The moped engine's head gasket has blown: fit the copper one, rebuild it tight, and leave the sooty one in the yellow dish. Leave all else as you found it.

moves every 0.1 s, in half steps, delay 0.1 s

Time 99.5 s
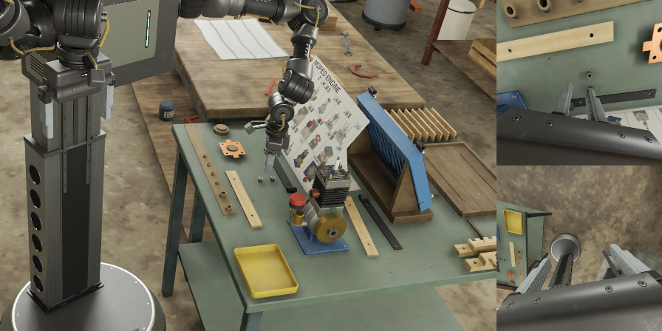C534 R449677522500600500429500430110e391610545 L562802689500600500517500599026e574693736

L534406447500614500500
L534406447502614499500
L535406444502612499500
L535408442500614500500
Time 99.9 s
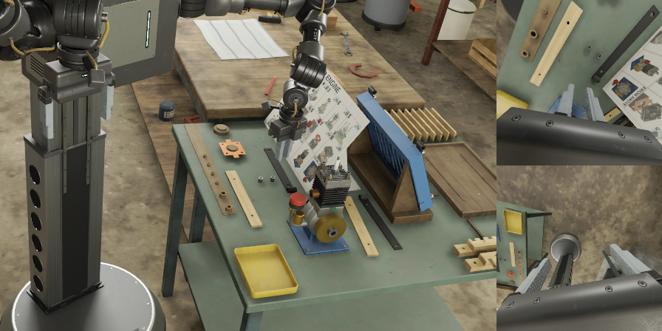C534 R449677522500600500429500430110e391610545 L570781677500600500587500549021e577682729

L540416437500612500500e512450453
L543426431500612500500e512452440
L549438424500612500500e512456431
L550448418500612500500e508448419
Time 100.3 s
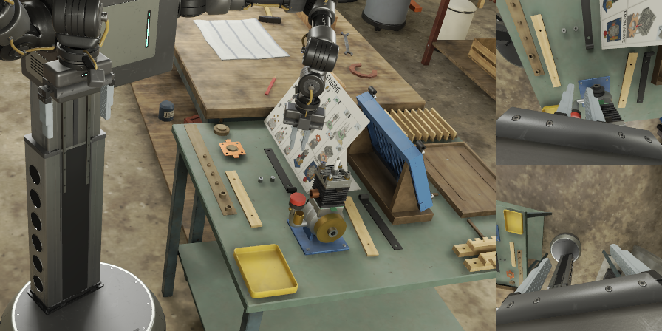C534 R449677522500600500429500430110e391610545 L577766666500600500599500483021e579674721

L553452415500612500500e505444412
L550460418500606500500e500452412
L542482432500588500500e500478428
L531508451499566498500
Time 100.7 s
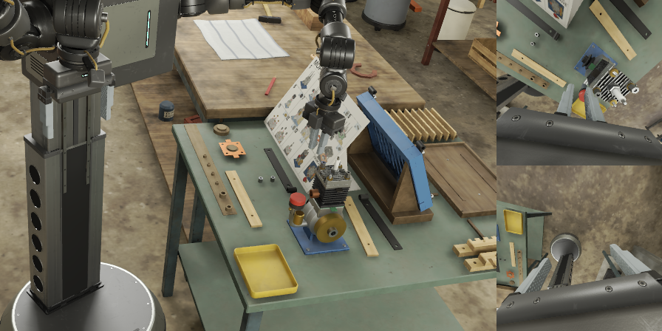C534 R449677522500600500429500430110e391610545 L587757649499600500560500420021e580664705

L517534476499538498500
L509542491499516498500
L502534499500504500500
L500520500500500500479
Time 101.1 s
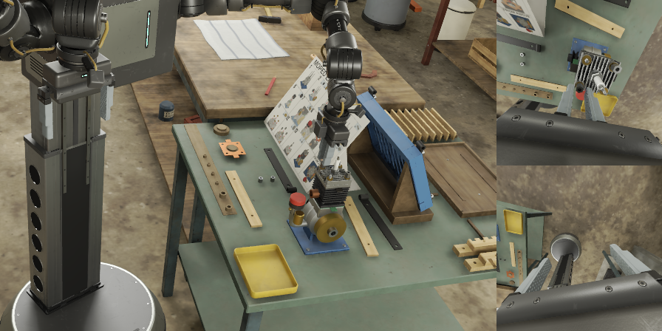C534 R449677522500600500429500430110e391610545 L592762643500600500532500405021e580667696

L500508500500500500500
hold
hold
hold
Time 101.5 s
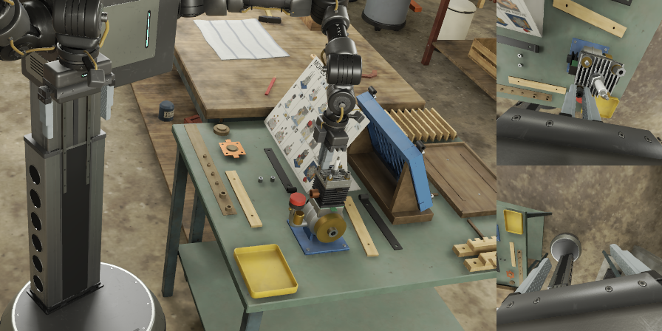C534 R449677522500600500429500430110e391610545 L592764642500600500532500405012e580668696

hold
L498500501500452500500
L498500501500402500500
L498500501500372500500
L500500500500370500500
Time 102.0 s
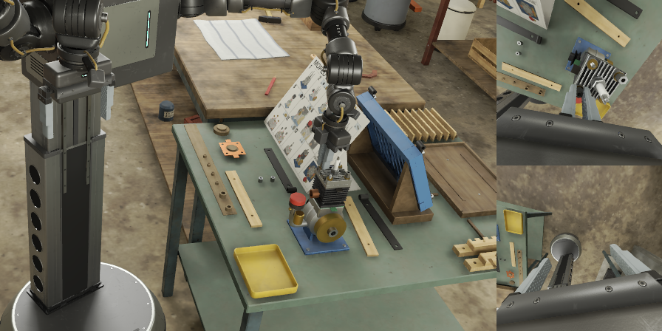C534 R449677522500600500429500430110e391610545 L592764642500600500558500419012e580669697

L500500500500372500500e501512502
L500500500500372500500e500500500
L500500500500370500500e500498500
L500500500500370500500
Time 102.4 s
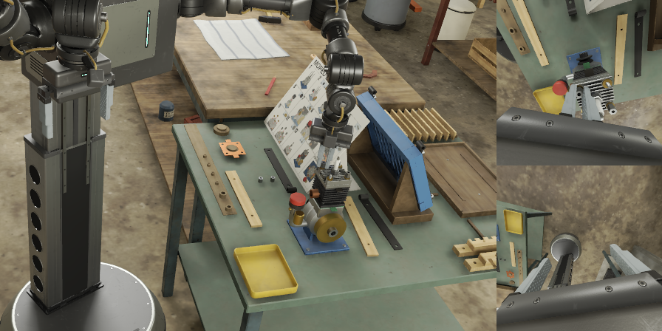C534 R448677522500600500429500430110e391610545 L592764643500600500600500494012e581671697

L500500500500370500500e499496498
L500500500500372500500
L500500500500372500500
L500500500500372500500e500498500
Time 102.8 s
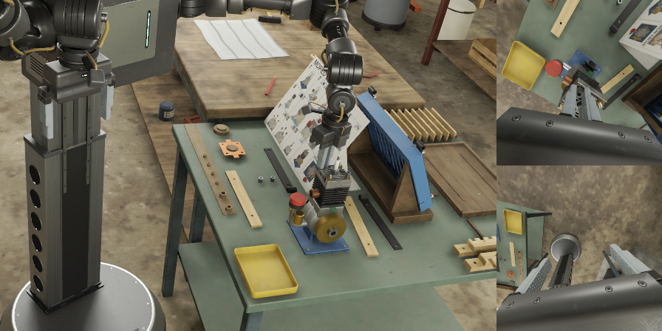C534 R449677522500600500429500430110e391610545 L591764642500600500567500574012e581671698

L500500500500372500500
L500500500500372500500e500500500
L500500500501372502500e500494500
L500500500501372502500
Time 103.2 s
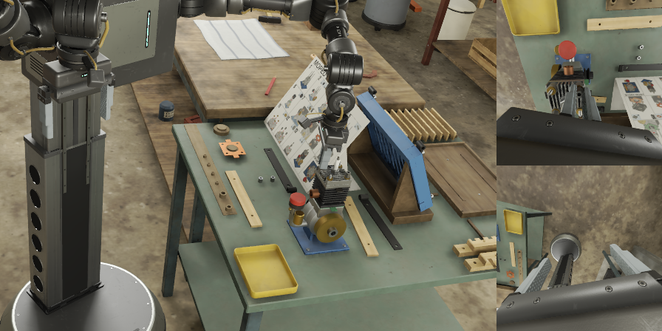C534 R449677522500600500429500430110e391610545 L591764642500600500484500599012e581672698

L501500502500372500500e500504500
L501500502500372500500e500500500
L501500502500372500500
L501500502500370500500e500496500
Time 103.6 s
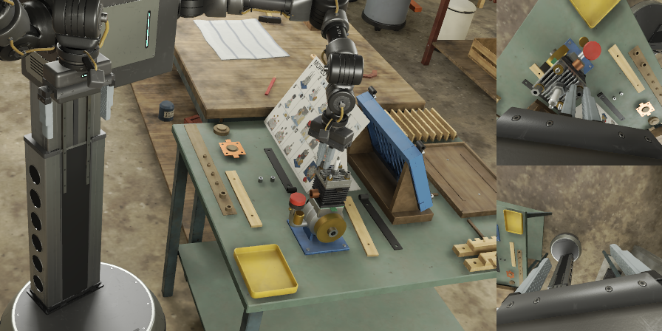C534 R449677522500600500429500430110e391610545 L591764642500600500414500551012e581672698

L501500502500372500500e499494498
L501500502500372500500
L501500502500370500500e500500500
L498500501500378500510e500496500
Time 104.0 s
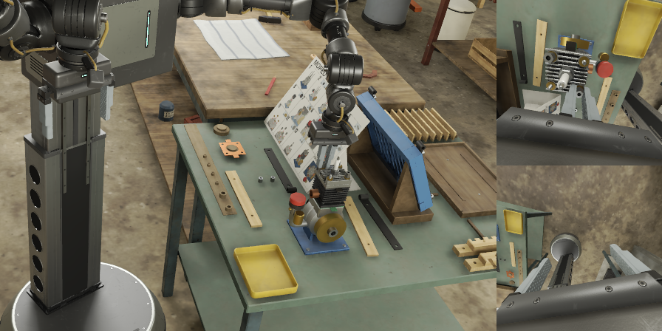C534 R448678522500600500429500430110e391610545 L592764642500600500406500465012e581672698

L498500501500420500509
hold
L500498500500494500500
L500500500500508500500
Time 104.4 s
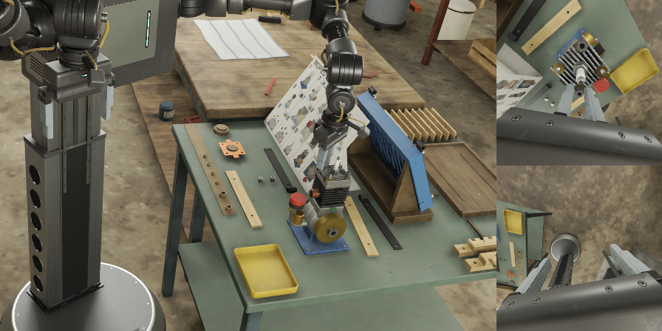C534 R449677522500600500429500430110e391610545 L591764643500600500440500420022e581672697

L500500500500548500500
L500500500500594500500e499486498
L500500500500620500500
L500500500500626500500
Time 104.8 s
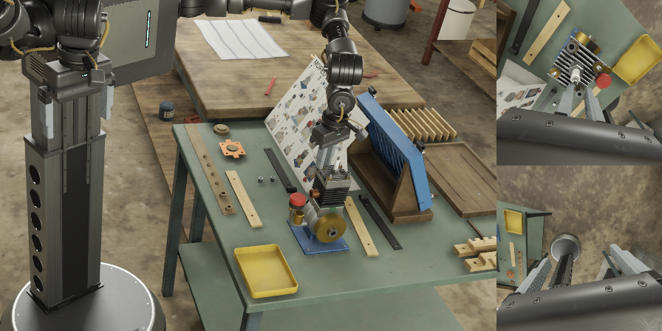C534 R449677522500600500429500430110e391610545 L592764643500600500413500451021e581670697

L500500500500626500500e497478495
L500498500500626500500
L500498500500628500500
L500500500500628500500
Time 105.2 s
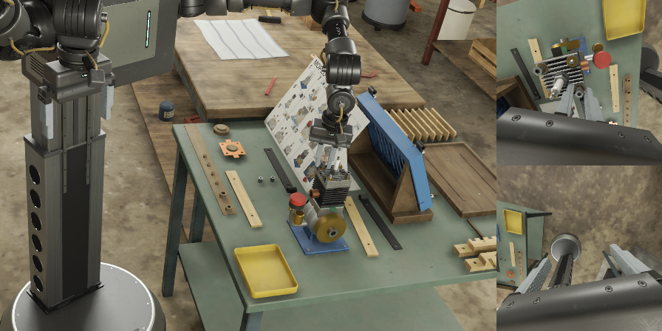C534 R449677522500600500429500430110e391610545 L592764642500600500403500524021e580667696

L500500500500626500500e500498500
L500500500500626500500
L499500503500626500500e501504502
L500500500500628500500
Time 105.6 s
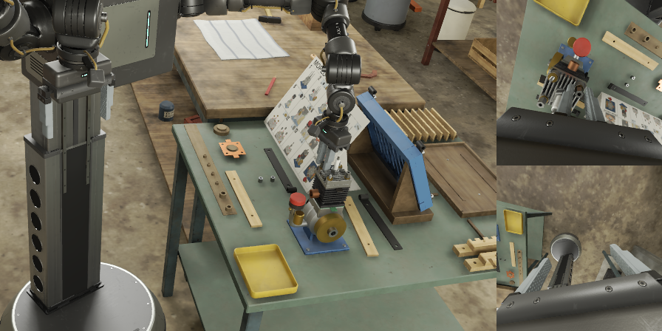C534 R449677522500600500429500430110e391610545 L592764642500600500456500590021e580666695

L500500500500626500500e501506502
L499500498500626500500
L500500500500626500500
L500498500500626500500e500500500
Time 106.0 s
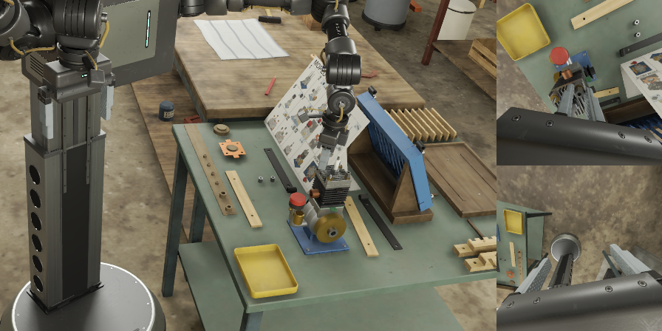C534 R449677522500600500429500430110e391610545 L592764642500600500541500591021e580666695

L500498500500628500500
L499500503500626500500e501506502
L500500500498628501500
L500500500498626501500
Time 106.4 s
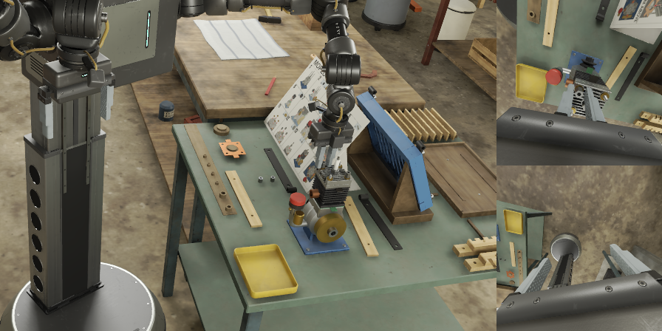C534 R449677522500600500429500430110e391610545 L592763642500600501596500527021e580666695

L500500500500626500500e500500500
L498500501500626500500
L499502503500626500500
L502498499500618500479
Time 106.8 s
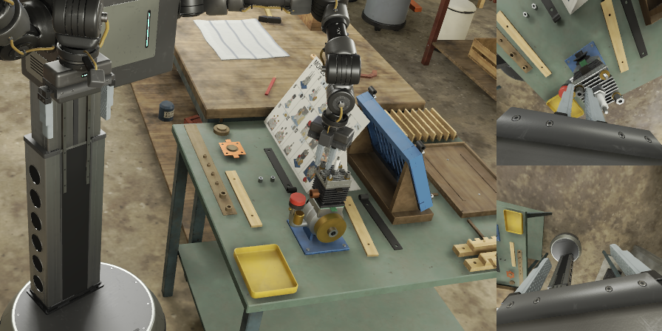C534 R449677522500600500429500430110e391610545 L592764642500600500576500435021e580665695

L500500500500578500500
hold
L500500500500506500500
L500500500500492500500
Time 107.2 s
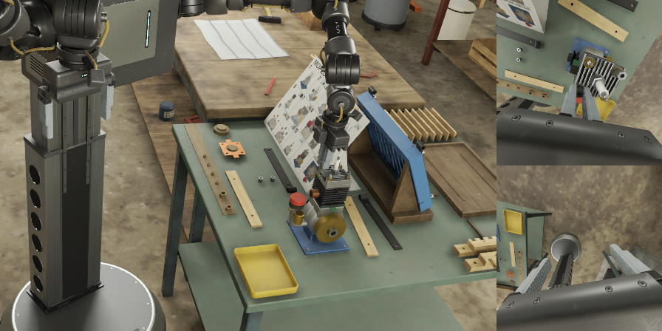C534 R449677522500600500429500430110e391610545 L592764642500600500540500408012e580664694

L500500500500452500500
L500500500500406500500
L500500500500380500500
L500500500500376500500e502512504
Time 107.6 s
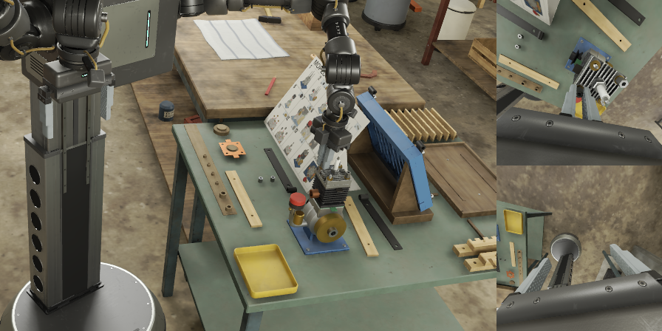C534 R449677522500600500429500430110e391610545 L592764642500600500574500432012e580666696

L500498500500374500500
L500498500500372500500
L500500500500372500500
L500500500500374500500
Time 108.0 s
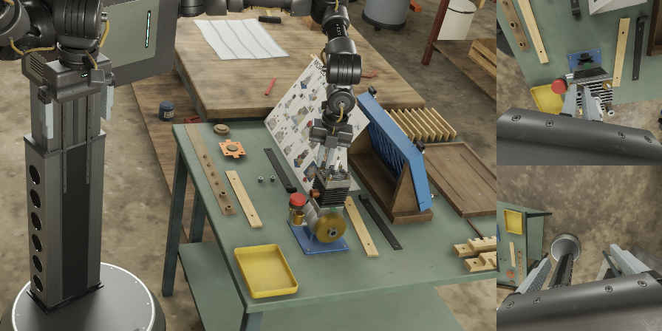C534 R449677522500600500429500430110e391610545 L592764642500600500600500501012e580668696

L500500500500374500500
L500500500500374500500e501512502
L500500500500374500500e500498500
L500498500500374500500
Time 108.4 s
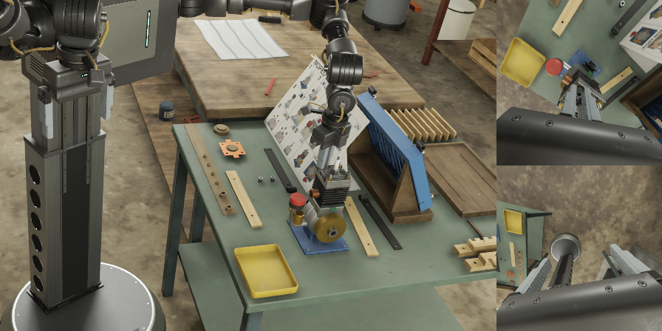C534 R449677522500600500429500430110e391610545 L592764642500600500563500578012e581672698

L500500500500372500500e500502500
L500500500500372500500e500496500
L500500500500374500500
L500500500500374500500e500500500
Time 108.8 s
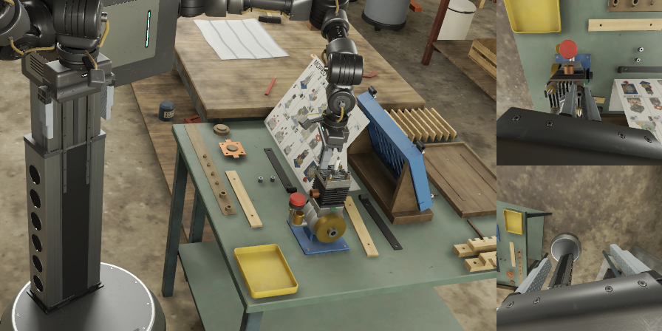C534 R449677522500600500429500430110e391610545 L592763642500600500481500598012e581672697

L500500500500374500500e500496500
L500500500500374500500
L500500500500374500500e500500500
L500500500500372500500e500496500
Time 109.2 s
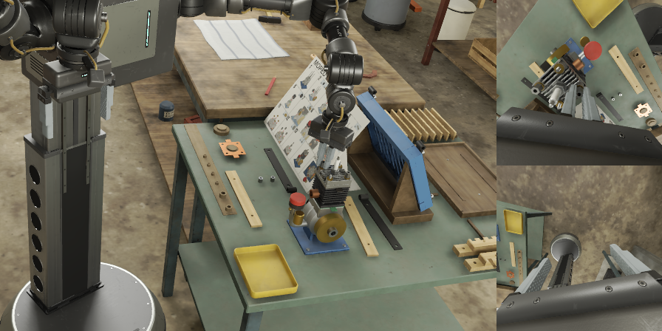C534 R449677522500600500429500430110e391610545 L592763642500600500413500549012e581672697

L500500500500374500500
L500500500500374500500e500498500
L500500500500374500500e499494498
L500500500500382500500
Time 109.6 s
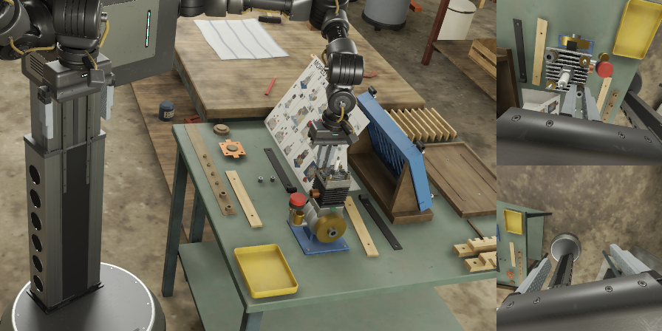C534 R449677522500600500429500430110e391610545 L592763642500600500411500454012e581671697

L500500500500422500500
L500500500500466500500
hold
hold
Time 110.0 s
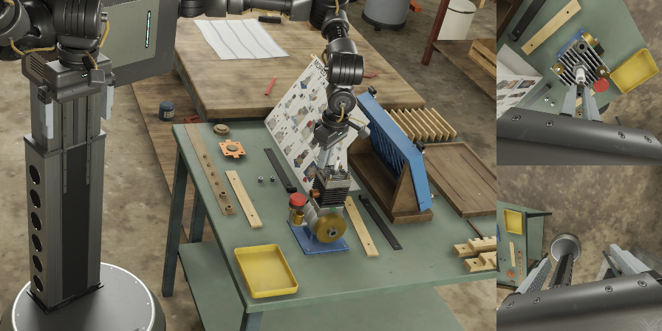C534 R449677522500600500429500430110e391610545 L592763642500600500440500420012e581672698

L500500500500500500510
L500500500500500500509
hold
hold
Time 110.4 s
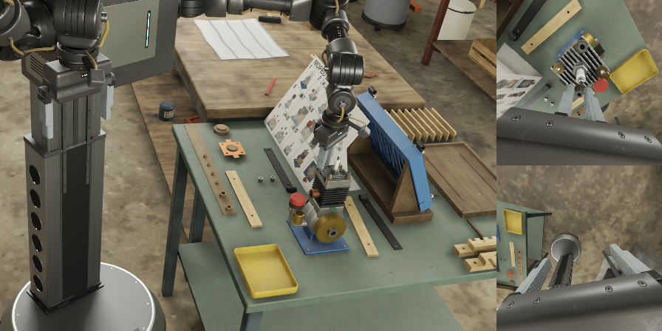C534 R449677522500600500429500430110e391610545 L592763642500600500440500420021e581672698

L498498501500508500500
L498498501500548500500
L500500500500594500500e499484498
L500500500500620500500
